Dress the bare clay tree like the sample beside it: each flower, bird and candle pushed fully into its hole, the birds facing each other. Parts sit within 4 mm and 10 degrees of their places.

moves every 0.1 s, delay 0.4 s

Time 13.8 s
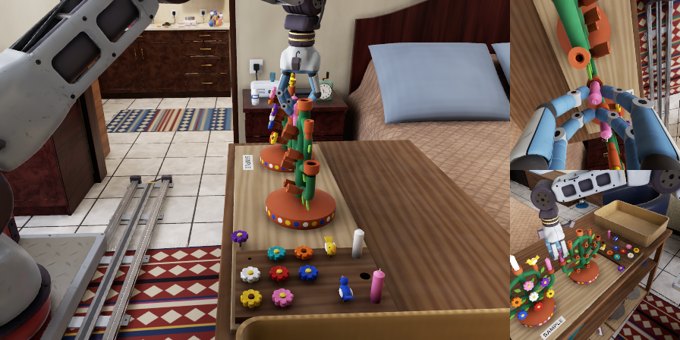C525 R529572494499600503403498523015t518485646i518516646m482507643r482493643e465497424

Ri500506500m500511503r500489503
Rm500510503r500490503
Rm500507502r500493502
hold
R500496500
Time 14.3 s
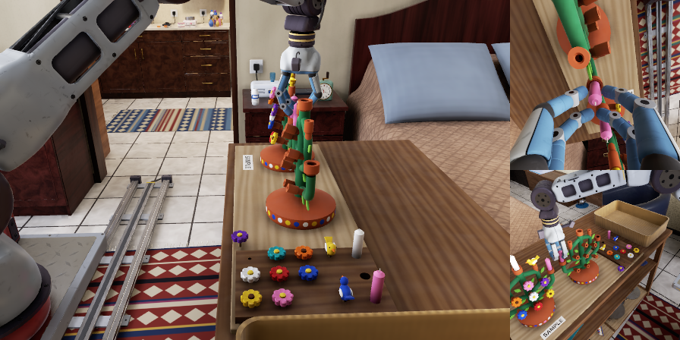C525 R529572494499600503403498523024t518480646i518520646m482513644r482487644e465497424

R500486500
R501474495500501500500
R505463486500502500500
R509461474500505501500t500499500i500501500m500502500r500498500
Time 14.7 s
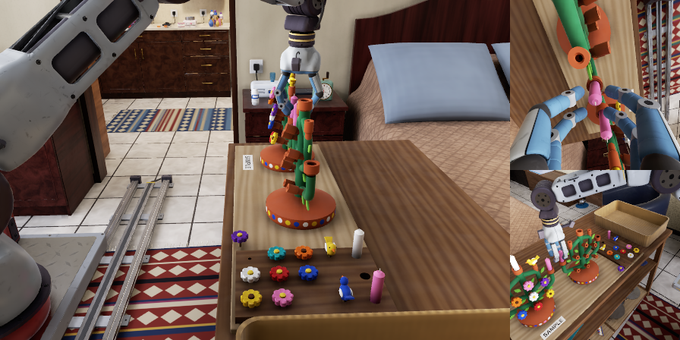C525 R529572494499600503403498523029t518478646i518522646m482521646r482479646e465497424

R513467462500510502500
R516476452499514504500
R518484447498517504500
R518491446498518504500
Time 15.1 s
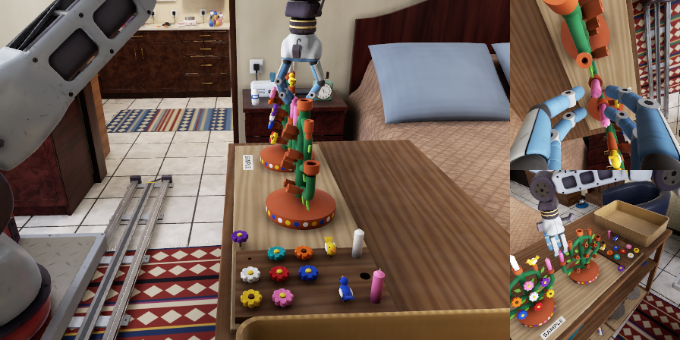C525 R530561490499600503403498524029t518478646i518523646m482522646r482478646e464492420

R517497445498518504500
R518503444498518504500
R517509445498518504500
R516513446497518504500
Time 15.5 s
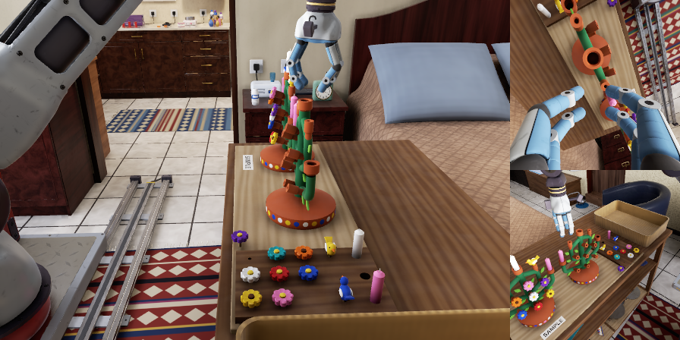C525 R536552471495600503410494543031t518477646i518523646m482523646r482477646e466485408

R516517447497518504500
R516520448497518503500
R515524449497518503500
R514526450496518503500
